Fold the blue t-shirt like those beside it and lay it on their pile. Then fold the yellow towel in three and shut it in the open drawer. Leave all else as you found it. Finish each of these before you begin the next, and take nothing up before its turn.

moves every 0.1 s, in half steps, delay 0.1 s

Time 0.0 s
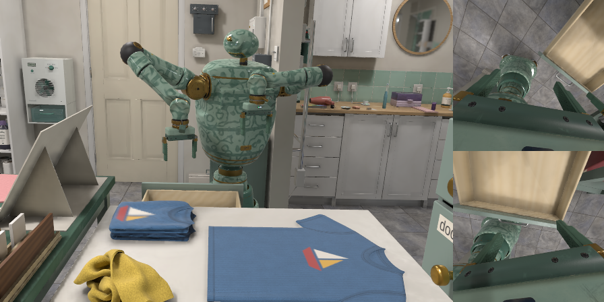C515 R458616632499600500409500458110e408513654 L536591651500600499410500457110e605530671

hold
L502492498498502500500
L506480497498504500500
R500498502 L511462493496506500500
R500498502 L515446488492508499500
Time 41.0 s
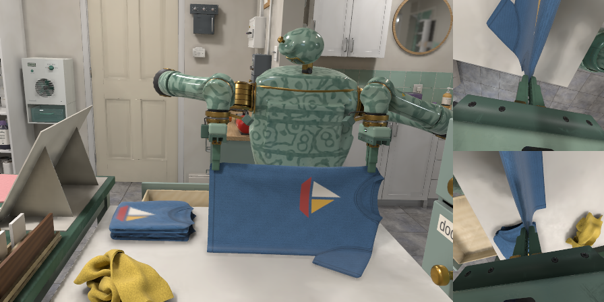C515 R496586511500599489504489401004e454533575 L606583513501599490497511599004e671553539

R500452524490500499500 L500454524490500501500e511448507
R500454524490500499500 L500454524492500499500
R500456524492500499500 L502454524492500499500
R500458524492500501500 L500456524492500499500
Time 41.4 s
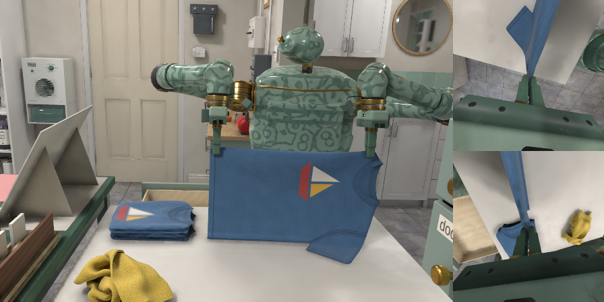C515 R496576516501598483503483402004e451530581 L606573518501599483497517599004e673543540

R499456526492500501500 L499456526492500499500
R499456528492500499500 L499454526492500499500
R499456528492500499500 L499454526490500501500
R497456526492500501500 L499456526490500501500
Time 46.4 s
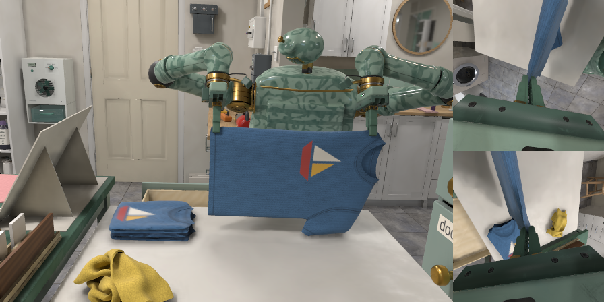C515 R496563516501593463503463407004e448527588 L606560518500593464497536593004e675529544

R501524472 L501526472
R501526470 L501526472500500500500
R501526470500500500500 L501526472502500500500
R501524470 L501526470
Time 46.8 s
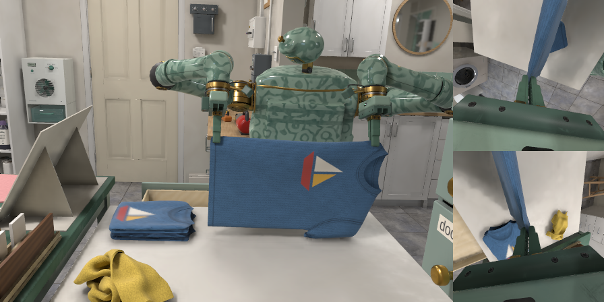C515 R496569510501593464503464407004e450529584 L606566511500593464497536593004e674535542

R501524472502500500500 L501526470
R503524472 L501526472500500500500
R503526472 L501526472
R501524470500500500500 L501526472502500500500
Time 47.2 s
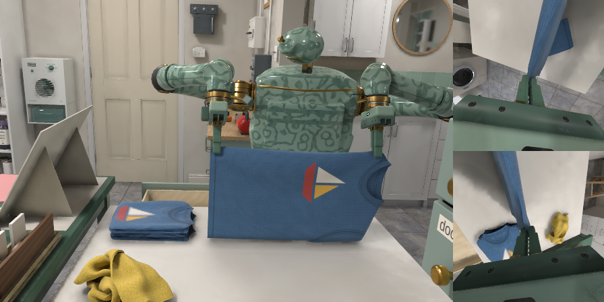C515 R496574503501594466503466406004e452531579 L607572505501594466497534594004e673541541

R501524470 L501526472
R501524470500500500500 L501526472
R501526472502500500500 L501526472500500500500
R501526472 L501524472
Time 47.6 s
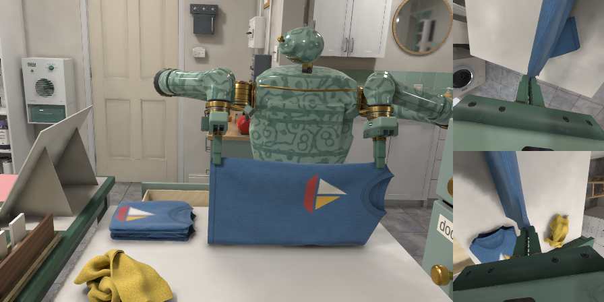C515 R496580497501594467503467406004e455533574 L607578498501594467497533594004e672546540

R501524470 L501524470500500500500
R503524470500500500500 L501526470502500500500
R501524472 L501526472
R501526472500500500500 L501526472
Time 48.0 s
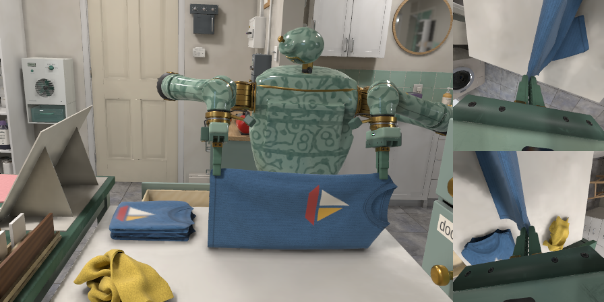C515 R497586490501595468503468405004e458536569 L607583492501595468497532595004e669551539

R501524472502500500500 L501526472500500500500
R503524470 L501526472
R503524470 L501526472e484528496
R501522474500500500500 L501522474500500500500
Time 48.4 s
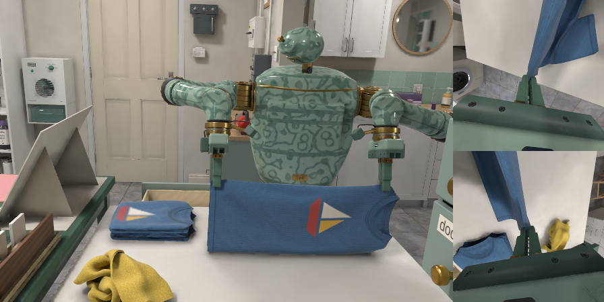C515 R497592484501595470503470405004e462539564 L607589486501595469497531595004e667556538

R500518478 L500520478
R502514484 L502514484500500500500
R501510488 L501510490
hold
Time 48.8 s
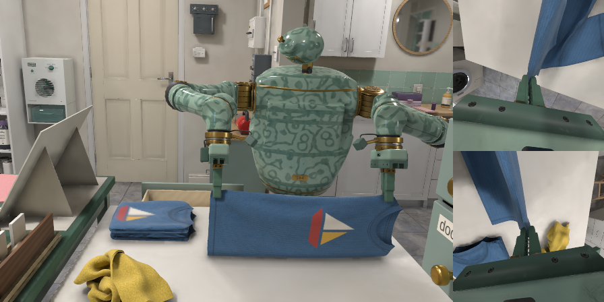C515 R497596479501595470503470405004e466541561 L607594481501595470497530595004e664560537

L500500500
hold
hold
L500498500
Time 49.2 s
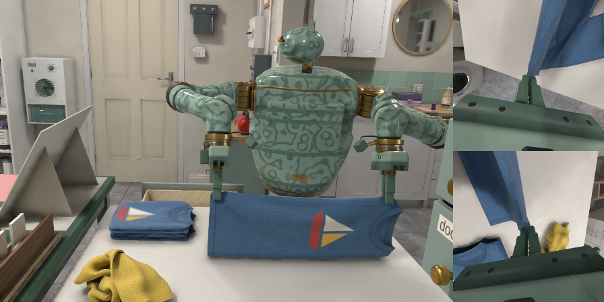C515 R497597478501595470503470405004e466542560 L607594480501595470497530595004e664560537

hold
hold
R500496500
hold
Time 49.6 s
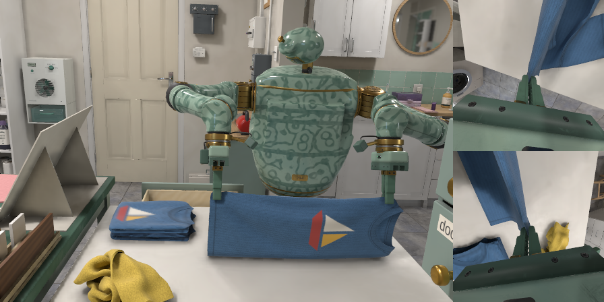C515 R497597478501595470503470405004e466542560 L607594480501595470497530595004e664560537

hold
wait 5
R499500506 L501500506
R501502512 L501502510
R500504518 L500504516498500500500
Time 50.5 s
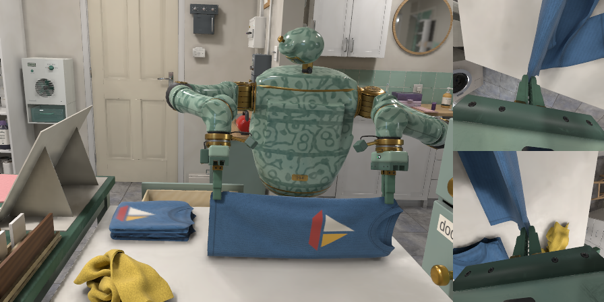C515 R497597479501595470503470405004e466542560 L607594480501595470497530595004e664560537

R500506524498500498500 L500506520
R497508528e478496520 L499506526498500500500
R497508530496502500500 L499508528498500500500
R499510532 L501510530496498500500
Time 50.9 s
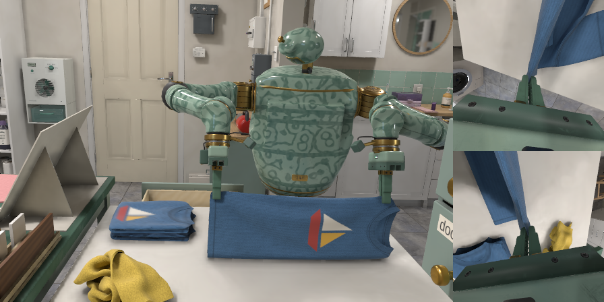C515 R497599484502595469503469405004e462542564 L607596485501595468497532595004e666561538

R499510532496500500500 L501510530
R499514530 L501512528496500500500
R499516528496500500500 L499516526
R499518526494500499500 L499518526496500500500
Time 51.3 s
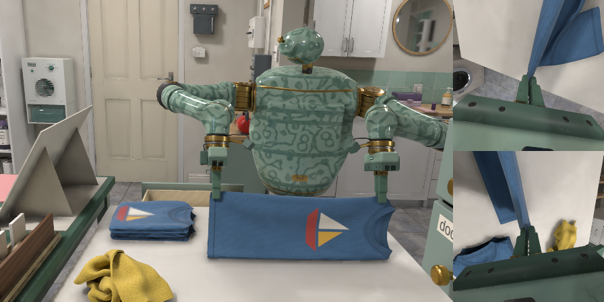C515 R496601490501594466503466406004e458542568 L607599490501594466497534594004e670563540

R499518526494500499500 L501518526492500499500
R501518526492500499500 L499518526492500499500
R499520526492500499500 L500518524492500501500
R500520524492500499500 L500520524492500501500
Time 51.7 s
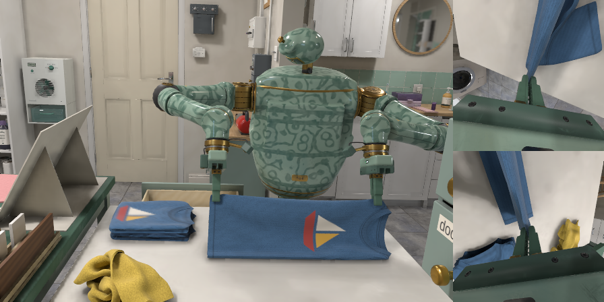C515 R497605495502592461502461408004e454545573 L607603496501592461497539592004e672565542

R500520524494500499500 L500520524492500499500
R500520524492500499500 L500520524494500499500
R500520522492500499500 L500520524494500499500
R500520522492500499500 L500520524492500499500
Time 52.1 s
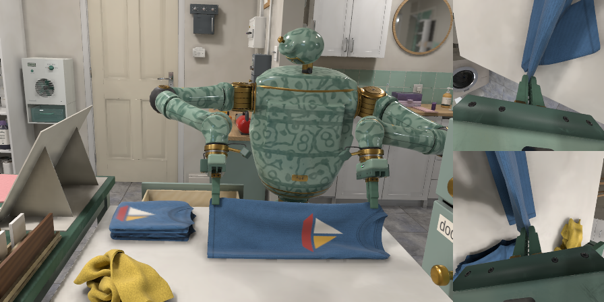C515 R496610500502590456502456410004e450547578 L607607500501590457497543590004e674568544

R500520524494500499500 L500520524492500499500
R500520524492500499500 L500520524492500499500
R500522524492500501500 L500520524492500499500
R500522524492500501500 L500522524492500499500
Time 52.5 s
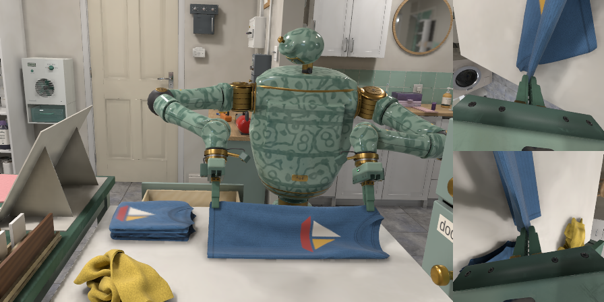C515 R496614505502588452502452412004e448550582 L607612505502587452497548587004e676572546

R500522524492500499500 L500520522494500501500
R500520522492500499500 L502522522494500501500
R500520522494500499500 L502522522492500499500
R500522520494500499500 L500522524492500499500
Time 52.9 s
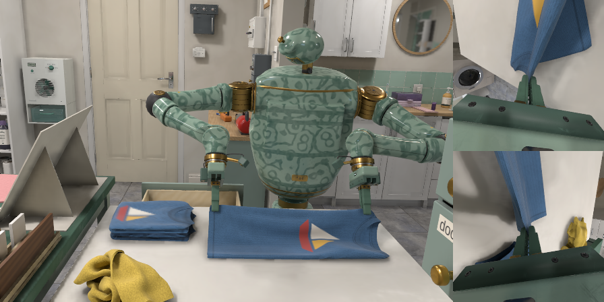C515 R496619509502585447502447415004e445553587 L607616510501585447497553585004e677575548

R500522520492500499500 L498522522494500499500
R500524522492500499500 L500522522494500499500
R502524522492500499500 L500522522492500499500
R500524520492500499500 L500524522492500499500
